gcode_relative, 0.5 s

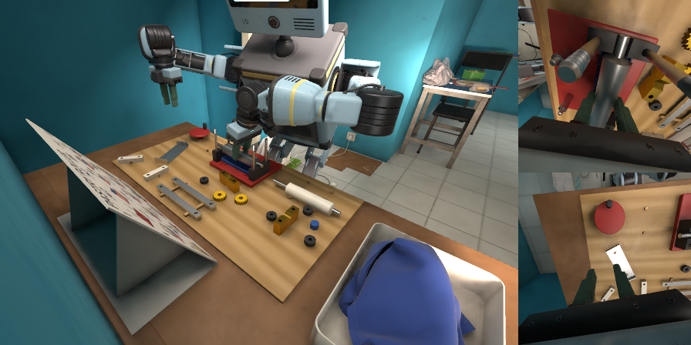R 400 -327 181, 0 0 -100, 3 100 0, 32. L 425 -6 74, -5 -26 -97, 98 -18 0, 35. Base. Camera 1002 401 470, -72 -42 -55, -51 86 2

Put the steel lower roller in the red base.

T1 G91 G1 X0.0 Y0.0 Z0.0 A0.0 B0.0 C0.0 S71.6
T2 G91 G1 X0.4 Y-0.5 Z-2.6 A0.2 B0.0 C0.0 S75.0
